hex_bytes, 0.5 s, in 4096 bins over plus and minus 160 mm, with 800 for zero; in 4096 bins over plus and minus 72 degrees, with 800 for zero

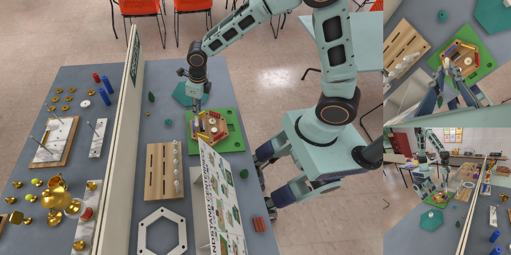R 9 680 575, -1 100 0, 38 0 93, 17. Base. Camera 1659, -2 82 58, 100 2 0

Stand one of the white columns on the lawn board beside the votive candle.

420D2F88D8008035A4F2A800800800
